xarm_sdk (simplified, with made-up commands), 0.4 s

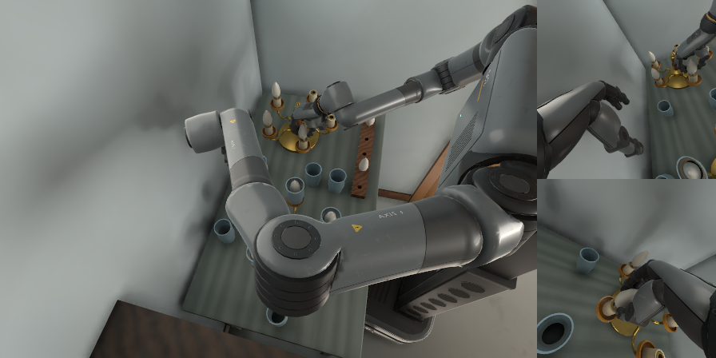R 523 -134 182, -2 1 -100, 100 -7 -2, 26, tips 16 24 123, 25 67 125, 6 66 124, -14 43 56. L 630 136 364, 0 0 -100, -62 78 0, 76, tips 16 0 124, 28 -93 125, 6 -93 125, -13 -40 67. Base. Camera 252 500 1018, 30 -42 -86, -88 -46 -8
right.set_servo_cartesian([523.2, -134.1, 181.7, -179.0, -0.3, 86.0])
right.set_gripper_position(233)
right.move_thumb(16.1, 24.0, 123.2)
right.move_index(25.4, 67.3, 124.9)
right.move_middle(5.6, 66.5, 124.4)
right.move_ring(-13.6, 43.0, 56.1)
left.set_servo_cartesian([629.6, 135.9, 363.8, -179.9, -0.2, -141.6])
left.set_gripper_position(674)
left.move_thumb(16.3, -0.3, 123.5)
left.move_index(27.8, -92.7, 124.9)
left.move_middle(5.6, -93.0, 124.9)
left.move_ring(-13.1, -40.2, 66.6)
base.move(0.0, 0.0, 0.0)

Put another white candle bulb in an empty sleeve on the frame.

right.set_servo_cartesian([523.0, -131.1, 179.6, -179.1, -0.2, 51.5])
right.set_gripper_position(100)
right.move_thumb(19.4, 37.9, 120.2)
right.move_index(24.4, 58.8, 122.8)
right.move_middle(5.6, 61.2, 122.6)
right.move_ring(-13.4, 42.6, 56.4)
left.set_servo_cartesian([630.1, 136.5, 363.6, -179.8, -0.2, -141.6])
left.set_gripper_position(672)
left.move_thumb(16.5, -0.3, 123.5)
left.move_index(27.8, -92.4, 124.8)
left.move_middle(5.6, -92.5, 124.9)
left.move_ring(-13.3, -39.9, 66.2)
base.move(-0.2, 0.0, 0.0)
